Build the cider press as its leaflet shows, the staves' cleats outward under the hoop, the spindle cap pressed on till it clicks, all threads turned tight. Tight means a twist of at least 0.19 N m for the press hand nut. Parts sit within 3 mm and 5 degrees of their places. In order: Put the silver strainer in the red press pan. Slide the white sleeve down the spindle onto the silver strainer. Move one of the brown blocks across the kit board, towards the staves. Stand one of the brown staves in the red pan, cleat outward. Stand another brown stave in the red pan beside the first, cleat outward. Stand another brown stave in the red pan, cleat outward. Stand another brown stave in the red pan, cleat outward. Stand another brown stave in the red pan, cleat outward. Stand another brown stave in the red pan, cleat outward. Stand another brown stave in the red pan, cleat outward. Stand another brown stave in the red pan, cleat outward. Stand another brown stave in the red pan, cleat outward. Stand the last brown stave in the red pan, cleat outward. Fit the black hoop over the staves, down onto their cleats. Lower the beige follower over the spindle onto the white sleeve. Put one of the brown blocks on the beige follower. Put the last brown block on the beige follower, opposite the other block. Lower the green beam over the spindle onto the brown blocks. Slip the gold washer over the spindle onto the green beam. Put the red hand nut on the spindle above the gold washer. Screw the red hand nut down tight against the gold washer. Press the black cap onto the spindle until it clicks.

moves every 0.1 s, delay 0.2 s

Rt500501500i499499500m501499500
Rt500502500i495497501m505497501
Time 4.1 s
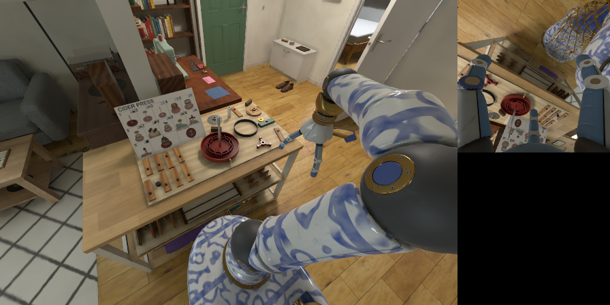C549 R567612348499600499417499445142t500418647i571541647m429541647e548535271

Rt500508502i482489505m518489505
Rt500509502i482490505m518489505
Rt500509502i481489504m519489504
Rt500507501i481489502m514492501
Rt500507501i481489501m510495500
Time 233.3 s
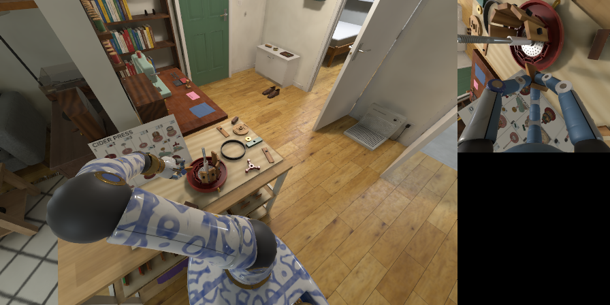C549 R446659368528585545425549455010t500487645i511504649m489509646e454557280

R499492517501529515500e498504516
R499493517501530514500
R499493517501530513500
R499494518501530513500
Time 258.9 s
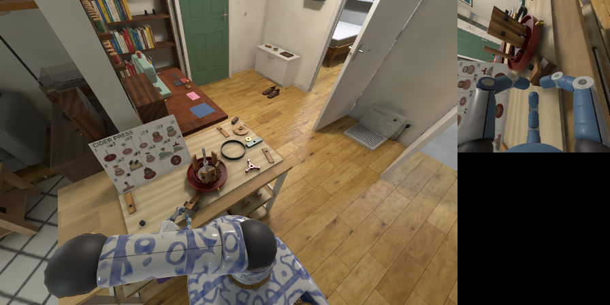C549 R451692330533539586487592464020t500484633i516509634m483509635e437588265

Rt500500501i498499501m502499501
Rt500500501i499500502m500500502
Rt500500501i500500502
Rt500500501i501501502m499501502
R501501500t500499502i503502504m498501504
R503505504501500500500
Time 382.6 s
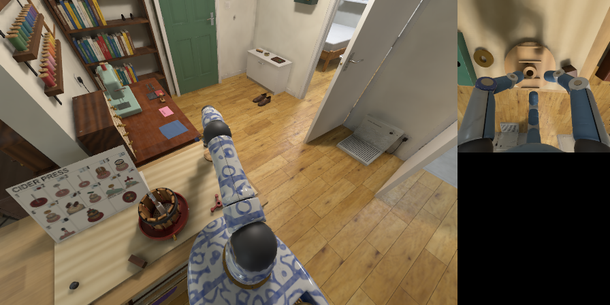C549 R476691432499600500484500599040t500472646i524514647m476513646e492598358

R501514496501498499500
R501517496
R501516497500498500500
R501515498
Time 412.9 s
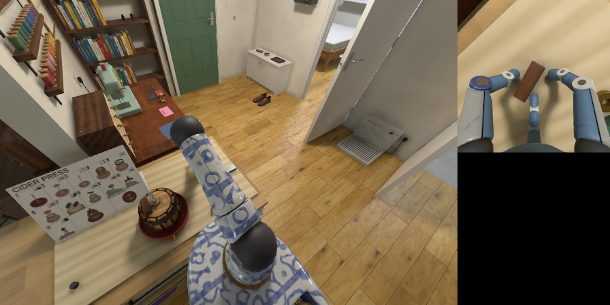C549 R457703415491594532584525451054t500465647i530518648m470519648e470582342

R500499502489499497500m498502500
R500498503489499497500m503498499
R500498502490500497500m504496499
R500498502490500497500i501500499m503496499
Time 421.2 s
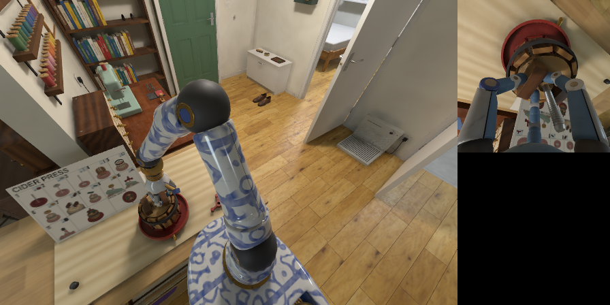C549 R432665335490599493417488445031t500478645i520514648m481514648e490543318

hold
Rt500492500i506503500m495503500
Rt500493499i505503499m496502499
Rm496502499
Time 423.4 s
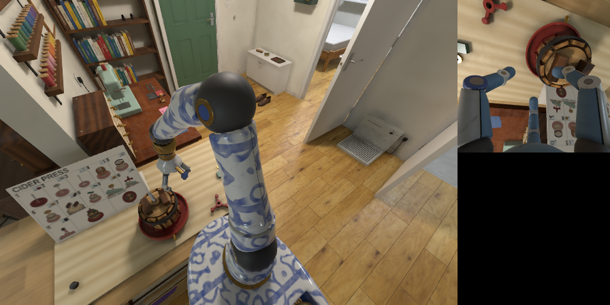C549 R450650352492600495403491478070t500457647i537521647m463521647e502537312

R538527537500526497500
R536534535500525497500
R535537533500525497500
R534537533501524497500
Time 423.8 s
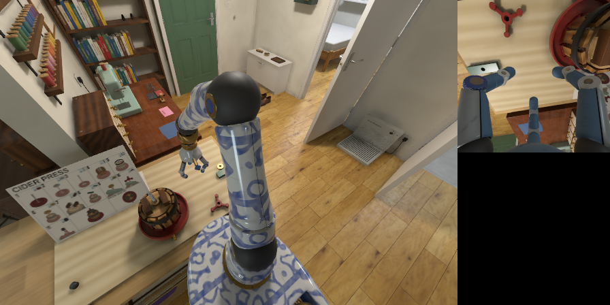C549 R464658365494600495401494512070t500457647i537521647m463521647e503540318

R534537533501524497500
R535537534501525497500
R535538534501525497500
R534537533502524498500
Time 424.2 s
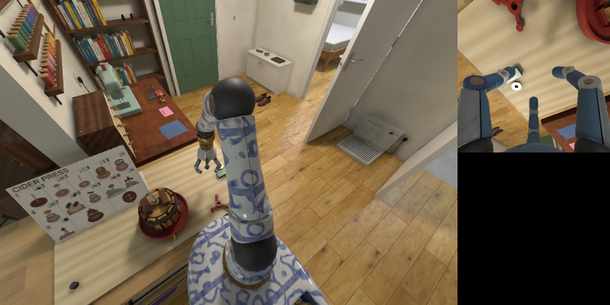C549 R478673379496600497411498546070t500457647i537521647m463521647e503548331

R532536532502523498500
R530533529502521498500
R523526522502517499500
R515517515502511499500
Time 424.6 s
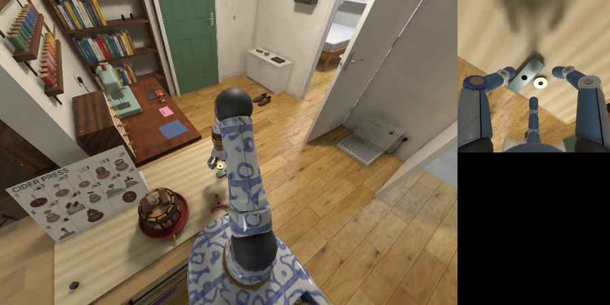C549 R493689393499600498432501573070t500457647i537521647m463521647e504561343

R507508508501505499500
hold
R500500500
hold
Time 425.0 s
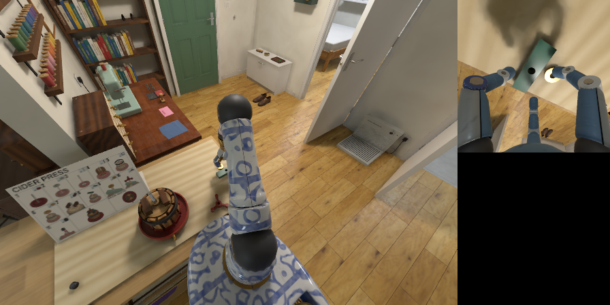C549 R498695399500600499443501582070t500457647i537521647m463521647e505568349

hold
hold
R500500500
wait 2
R498507499500501500500
R496513499500502500500
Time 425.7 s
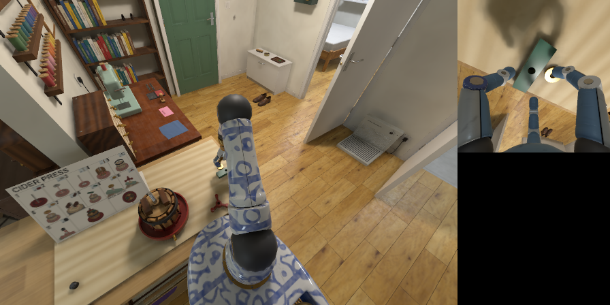C549 R498695399500600500443500582070t500457647i537521647m463521647e505568349

R496516499500502500500
R497515499
R498514499500501500500
R499512500
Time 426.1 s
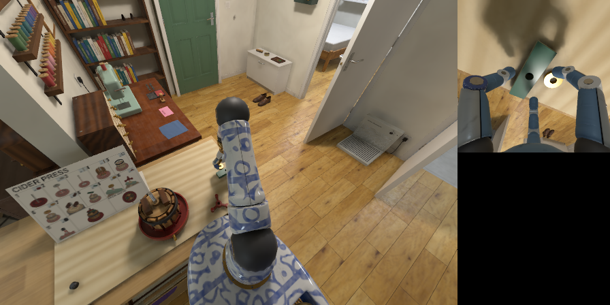C549 R497701398500600499445501583070t500457647i537521647m463521647e503572351

R500507500
hold
hold
hold
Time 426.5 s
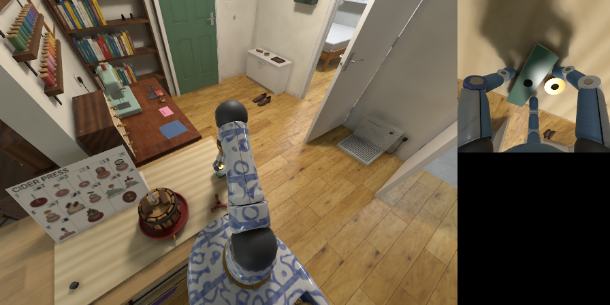C549 R497704398500600499445501584070t500457647i537521647m463521647e503575353

Rt500510500i492495500m508495500
Rt500511500i493496501m508496501
Ri493496501m508496501
Ri492496500m508496500
Rt500503500i492496499m507496499
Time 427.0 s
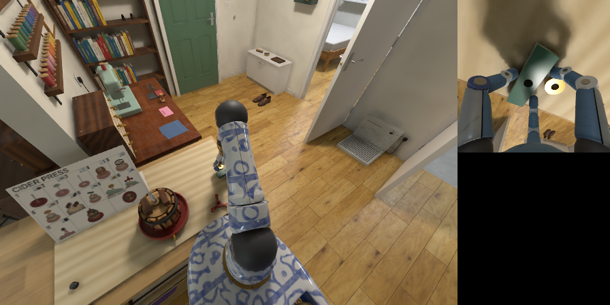C549 R497704398500600500445501584057t500465647i532518647m468518647e503575353

Rt500504499i491495498m509494498
Rt500505499i491494498m509493497
Rt500506499i492492498m509492497
Rt500507498i494491498m507491497
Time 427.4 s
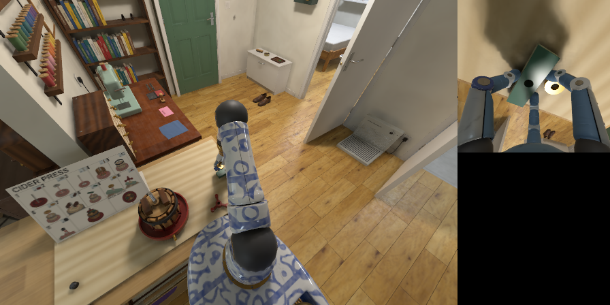C549 R497704398500600500445501584045t500467647i525516647m475516647e503575353

Rt500509497i497491498m504490497
Rt500511496i500491498m500491498
hold
R500498500
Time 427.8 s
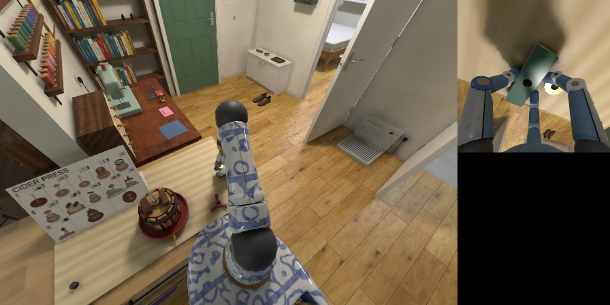C549 R497704398500600499445501584039t500465647i520512646m480512646e503575353

R500489500
R499479499
R495470496
R488466491
R477463483
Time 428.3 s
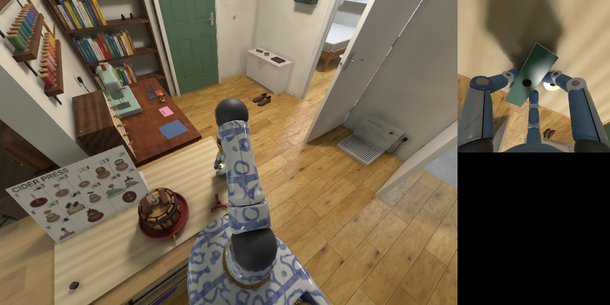C549 R496699398500600500445500584039t500465647i521512646m480512646e503569349

R468463477
R464462473
R461461471
R460460471
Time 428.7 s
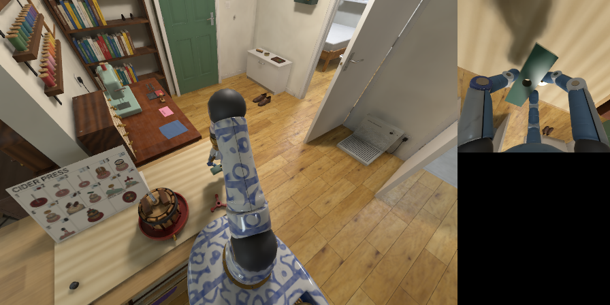C549 R486683390500600500445500584039t500465647i521512646m480512646e497556338

R461460471
R461460471
R461460471
R461460471
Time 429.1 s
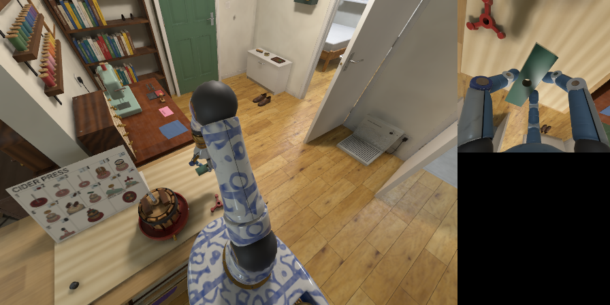C549 R472669380500600500445500584039t500465647i521512646m480512646e493548327

R461461472
R459462470
R457466469
R455474467500500501500
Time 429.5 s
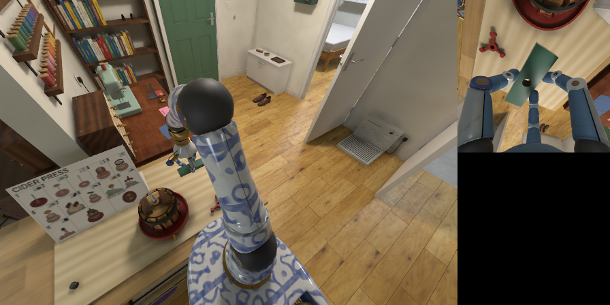C549 R453650366500600500445500584039t500465647i521512646m480512646e491539310

R452483465
R453491465
R456497467
R466499475
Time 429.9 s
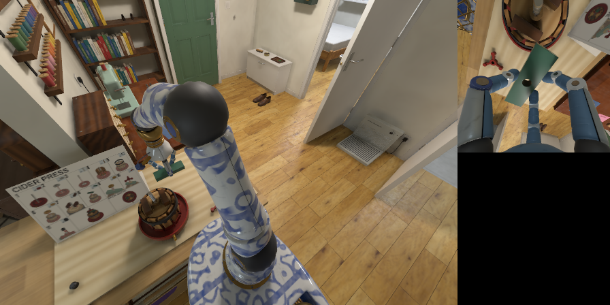C549 R434640352500600501445499584039t500465647i521512646m480512646e487539304

R477500483
R488500492
hold
hold
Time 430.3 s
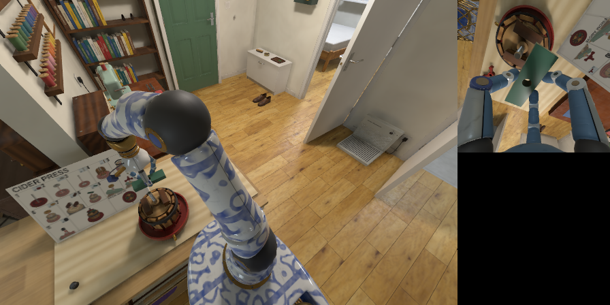C549 R422640343500600501445500584039t500465647i521512646m480512646e482540303

R501500500
hold
hold
hold
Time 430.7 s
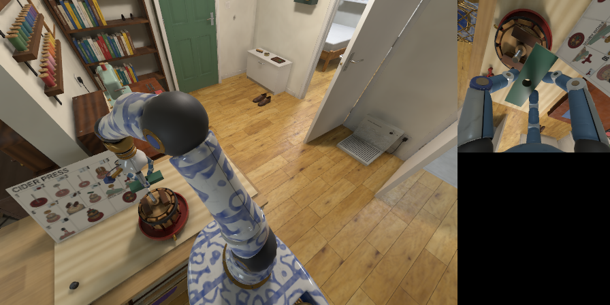C549 R421640342500600500445500584039t500465647i521512646m480512646e482540303

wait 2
R503500491499499499500
R505502483498499499500
R505503480498499498500
R505505483
R503508490
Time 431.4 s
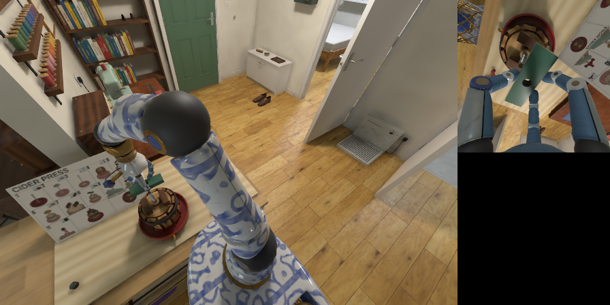C549 R422641337501600498444502583039t500465647i521512646m480512646e483539301

R502510496
R500510499
R500509500
hold
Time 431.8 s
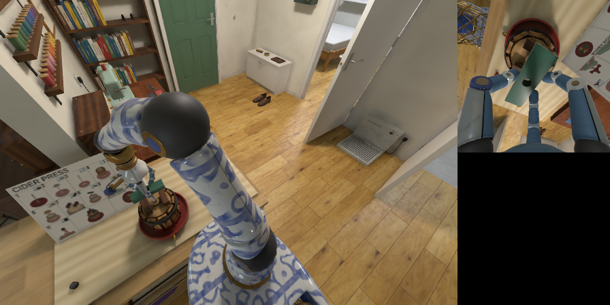C549 R423644334502600498444503583039t500465647i521512646m480512646e483539300

R500501500
hold
hold
R500507500
R500514500
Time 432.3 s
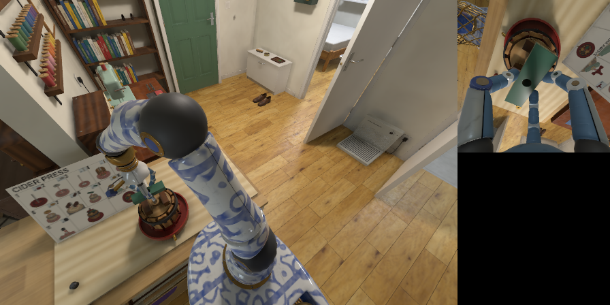C549 R423646334502600498444503583039t500465647i521512646m480512646e482540301

R500519500
R500521500
R501519499
R500516499
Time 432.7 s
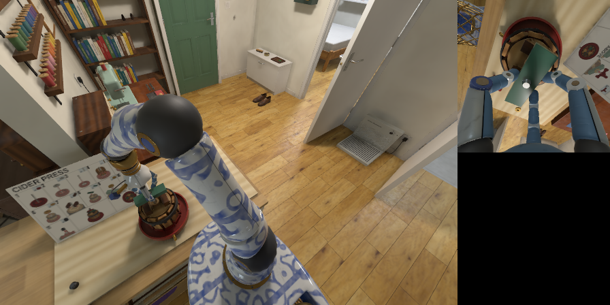C549 R423652334502600498444503583039t500465647i521512646m480512646e479541302

R500513500
R500511500
R500506500
hold
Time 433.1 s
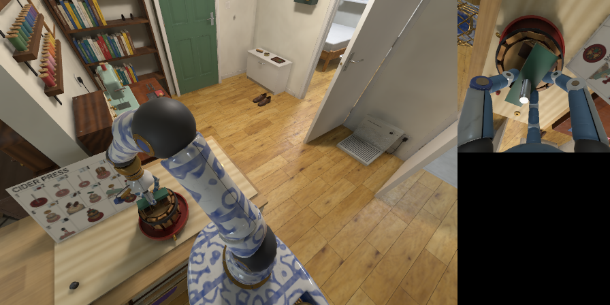C549 R423660334502600498444503583039t500465647i521512646m480512646e476544305

hold
Rt500487499i506504499m494503499
Ri505503499m495503499
Rt500487499i505503498m495503498
R501500500t500497500i508504500m493504500
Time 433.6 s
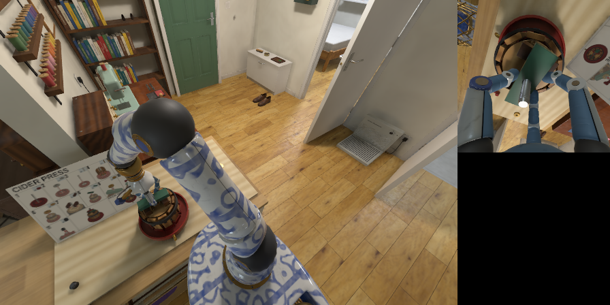C549 R423660334502600498444503583041t500463647i521512646m479512645e476544305

Rt500504501i510506502m490506502
Rt500506501i509505502m490506502
Rt500505500
Rt500503500m497502501
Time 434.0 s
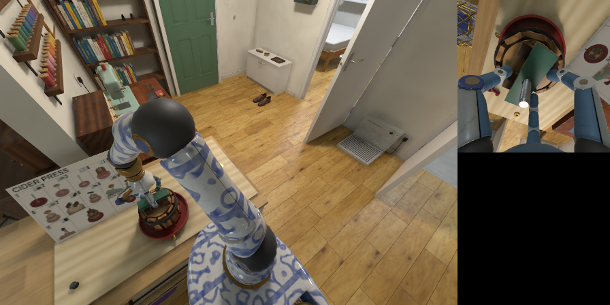C549 R423660334502600498444503583063t500455647i532518646m469518646e476544305

hold
hold
R500492500
R500484500
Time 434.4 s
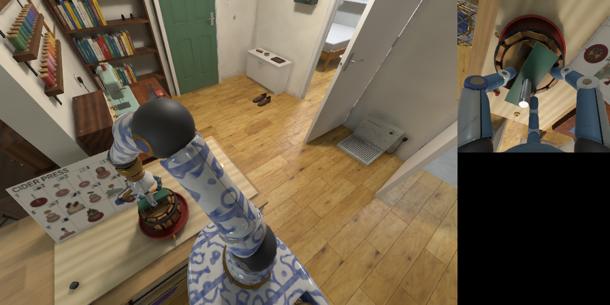C549 R423660334502600498444503583066t500459647i535520646m464521647e476544305

R500481500
R500484500
R500490500
hold
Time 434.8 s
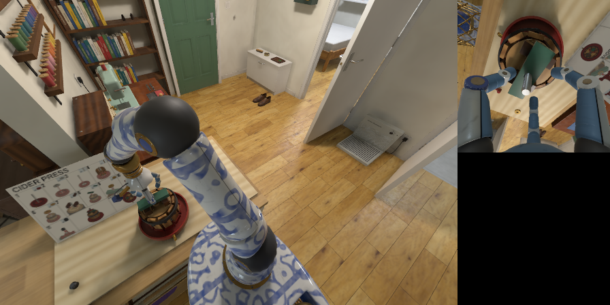C549 R423654334502600498444502583066t500459647i535520646m464521647e479542303

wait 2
Rt500498501i502502501m498501501
Rt500488503i511506503m490506503
Rt500475503i523513503m478513503
Rt500470500i530517499m471516499
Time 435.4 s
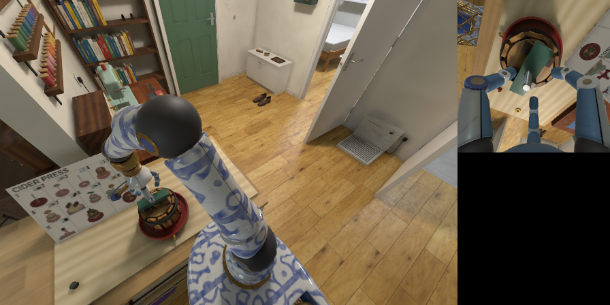C549 R423653334502600498444503583067t500458647i536521647m464521647e479542303

Rt500475498i525514497m475514497
Rt500485497
Rt500490497m494504498
hold
